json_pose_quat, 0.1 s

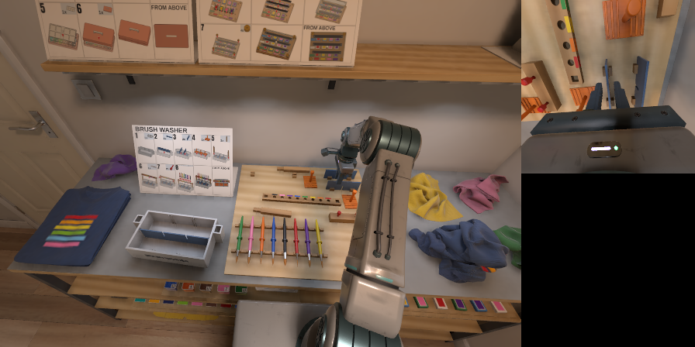R 684 -152 77, 0 0 -100, 100 -1 0, 21. Base. Camera 4 154 802, 69 3 -72, 5 -100 0
{"arm": {"position": [0.684, -0.152, 0.077], "rotation": [0.000, -0.711, -0.704, 0.002], "gripper": 0.021}, "base": [0.000, 0.000, 0.000]}

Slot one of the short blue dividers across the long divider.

{"arm": {"position": [0.684, -0.152, 0.059], "rotation": [0.000, -0.711, -0.703, 0.002]}}
